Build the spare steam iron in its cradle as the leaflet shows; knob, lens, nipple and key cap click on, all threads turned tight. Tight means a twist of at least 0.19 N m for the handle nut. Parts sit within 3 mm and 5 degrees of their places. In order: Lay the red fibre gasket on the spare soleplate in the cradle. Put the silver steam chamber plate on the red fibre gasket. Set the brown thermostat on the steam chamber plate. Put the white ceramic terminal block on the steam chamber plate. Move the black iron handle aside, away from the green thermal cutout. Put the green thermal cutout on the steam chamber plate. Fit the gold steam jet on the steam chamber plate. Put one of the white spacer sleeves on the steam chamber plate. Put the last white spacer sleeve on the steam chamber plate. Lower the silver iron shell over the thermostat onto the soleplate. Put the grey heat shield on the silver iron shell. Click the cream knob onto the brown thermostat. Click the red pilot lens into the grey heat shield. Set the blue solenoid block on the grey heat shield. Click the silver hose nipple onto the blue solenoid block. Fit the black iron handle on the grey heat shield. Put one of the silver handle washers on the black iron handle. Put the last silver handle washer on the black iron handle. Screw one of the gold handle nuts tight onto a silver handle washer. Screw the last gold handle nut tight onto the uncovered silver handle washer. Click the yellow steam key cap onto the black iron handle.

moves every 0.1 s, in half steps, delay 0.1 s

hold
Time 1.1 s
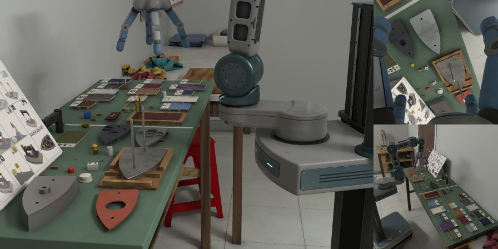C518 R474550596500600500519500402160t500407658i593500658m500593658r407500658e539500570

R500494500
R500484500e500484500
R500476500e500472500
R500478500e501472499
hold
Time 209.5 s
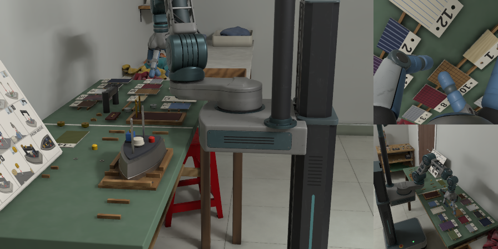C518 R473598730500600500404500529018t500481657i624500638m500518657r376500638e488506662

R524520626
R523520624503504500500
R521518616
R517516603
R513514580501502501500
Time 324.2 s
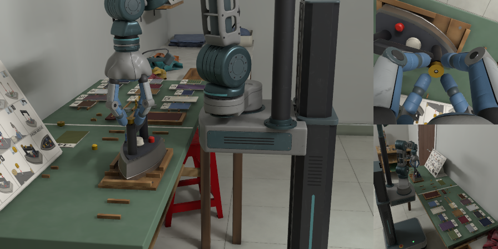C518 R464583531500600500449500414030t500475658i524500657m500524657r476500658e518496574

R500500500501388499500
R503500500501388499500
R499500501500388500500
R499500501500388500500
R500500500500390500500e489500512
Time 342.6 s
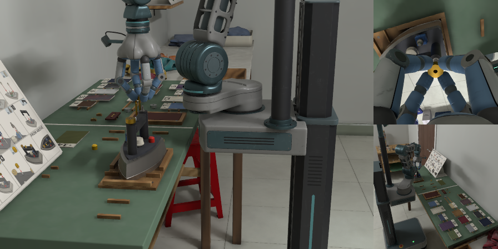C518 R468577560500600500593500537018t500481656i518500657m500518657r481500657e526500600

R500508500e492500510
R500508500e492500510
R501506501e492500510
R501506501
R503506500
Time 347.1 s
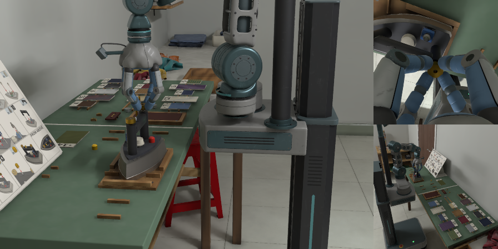C518 R468583560500600499560501580018t500481656i518500657m500518657r481500657e535496577

Ri483498491m499483491r517498491
Ri483498491m499483491r517498491
Ri483498491m499483491r517498491
Rt500507497i487498494m499487493r513498494
Rt500502499i496499498m500496498r504499498
Rt500499500i501500500m500501500r499500500
R500500500t500497500i503500500m500503500r497500500
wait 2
R500500500501496499500
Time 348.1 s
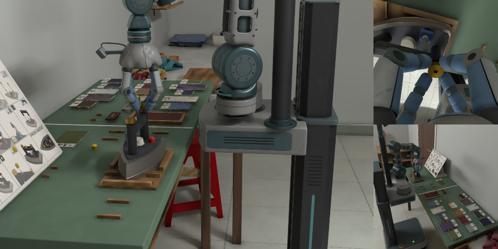C518 R468583560500600499564501577024t500478656i521500657m500521657r478500657e535496577

R500500500501472499500i502500500m500502500r499500500
R500500500500442500500t500499500r498500500
R500500500500414500500t500498501i502500501
R500500500500396500500m500502500e501500499
R500500500500390500500r499500501
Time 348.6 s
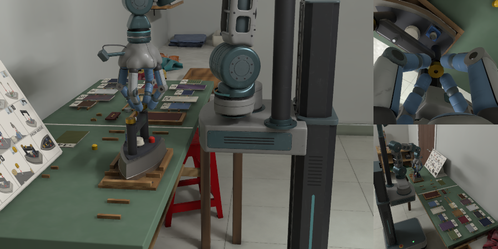C518 R468583559500600500520500598028t500477657i523500657m500523657r476500657e534496577

R500498500500388500500i501500500
R499500501500386500500
R499500501500386500500
R503500500500388500500
R500500500500388500500
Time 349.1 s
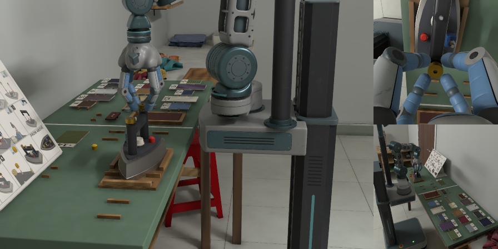C518 R468583559500600500426500567030t500476657i525500658m500525657r476500658e534496579

R499500501500388500500
R500500500500388500500e497500505
R500500500500388500500
R500500500501388499500
R499500501501386499500
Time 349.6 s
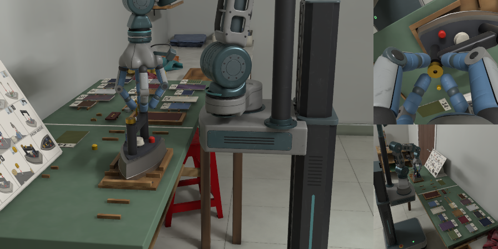C518 R468583559499600500405499470030t500476657i525500658m500525657r476500658e534496581

R500500500500386500500
R503500500500388500500
R501500501500388500500
R499500501500388500500e492504515
R500500500500388500500
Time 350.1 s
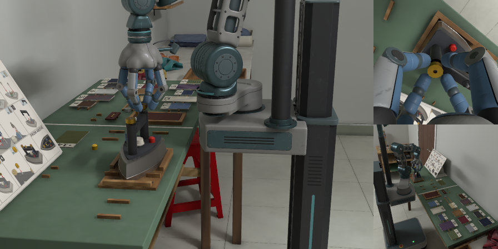C518 R468583560500600500478500402030t500476657i525500658m500525657r476500658e532497587

R500498500500388500500
R500498500500388500500
R499500501500388500500e487504525
R500500500500388500500
R500500500500388500500
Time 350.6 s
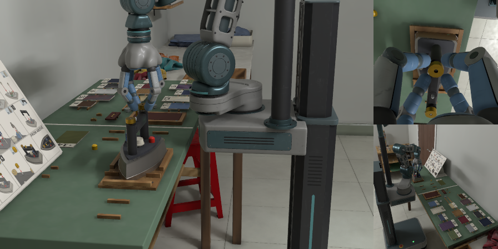C518 R468583560500600500573500432030t500476657i525500658m500525657r476500658e529498593

R500500500500392500500e484502527
R501500501500412500500
R500500500500438500500
R500500500500468500500
hold
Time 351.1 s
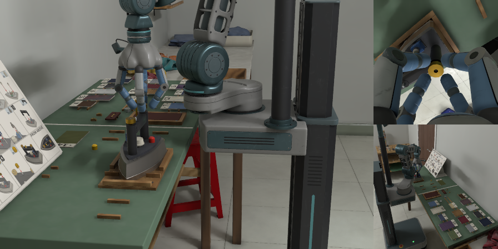C518 R468583560500600500600500504030t500476657i525500658m500525657r476500658e525499599

hold
hold
hold
hold
Rt500510500i495500500m500490500r506500500
hold
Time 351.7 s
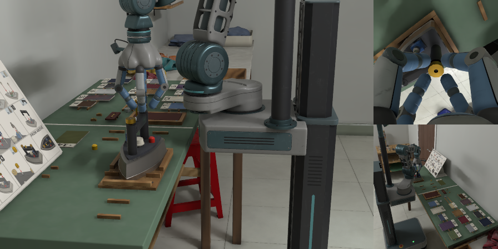C518 R468583559500600500600500505029t500476657i525500658m500524657r476500658e525499600

Rt500505500i495500500m500496500r506500500
Rt500499499m500501500r506500500
Rt500505498i495500498m500494497r505500498
Rt500510496i490500495m500487495r509500495
Rt500512495i486500493m500484493r513500493
Rt500510496i489500495m500487495r510500495
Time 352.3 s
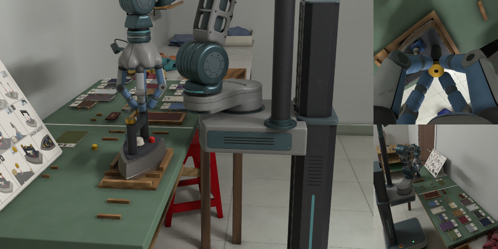C518 R468582559500600500600500505019t500481658i520500658m500520658r481500658e525499600

R501500501500516500500m500487494r510500495
R501500501500544500500i489500495
R500500500500572500500t500510495r511500494e517498477
R500500500500596500500t500511495i488500494m500485493r512500494
R500500500500608500500t500512494i486500493m500484492r514500493
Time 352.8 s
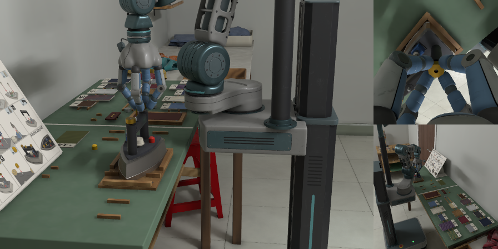C518 R468583559500600500597500476018t500482658i520500657m500519658r482500658e527499597

R501500501500612500500m500483491
R503500500500612500500
R501500499500612500500i486500493e514494468
R501500499500612500500
R501500499500614500500
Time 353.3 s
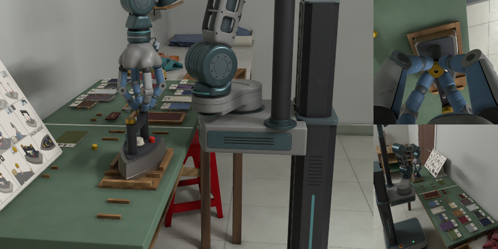C518 R468583560500600500530500405018t500482658i520500657m500519658r482500657e531498590

R500500500500614500500
R500500500500612500500
R501500499500612500500
R500500497499612499500
R500500497499612499500
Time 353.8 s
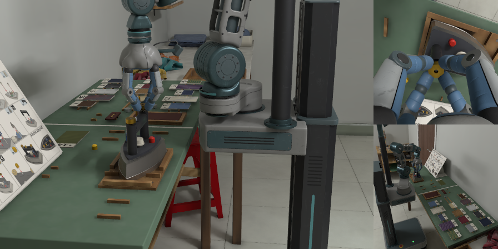C518 R468583560500600500425500434018t500482658i519500657m500519658r482500657e533497583

R499500499500612500500
R499500499500612500500
R499500499500612500500
R499500499500614500500
R499500499500614503500
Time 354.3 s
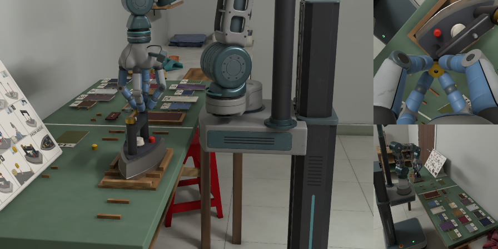C518 R468583560501600500402501521018t500482658i519500657m500519658r482500657e533496581

R499500499500612503500
R499500499499612501500
R499500499500612500500
R499500499500614500500
R497500500500614500500
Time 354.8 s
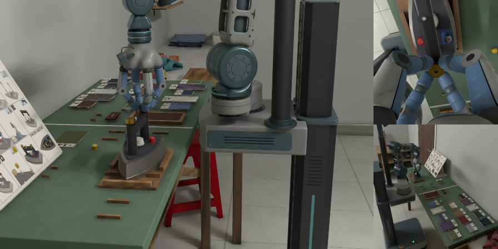C518 R468583560500600500469500595018t500482658i519500657m500519658r482500657e534496578

R499500501499612501500
R499500501499612501500
R499500501500614500500
R499500501500596500500
R500500500500566500500
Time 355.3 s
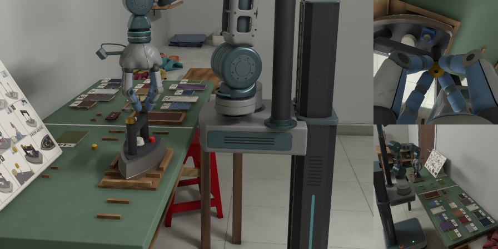C518 R468583559500600500567500575018t500482658i519500657m500519658r482500657e535496577

R500500500500536500500
hold
hold
hold
hold
hold
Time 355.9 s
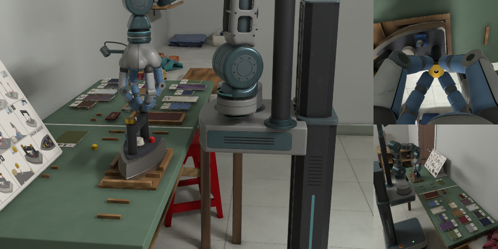C518 R468583559500600500587500550019t500481658i520500657m500520658r481500657e535496577

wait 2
Rt500506497i493500497m500491496r507500496
Rt500501500i499500500m500501500r499500500
Rt500498500i502500500m500502500r498500500
Rt500496500i504500500m500504500r496500500
Rt500494499i506500499m500505499r495500499
Rt500494500i505500500r496500500
Rt500497500i501500500m500502500
hold
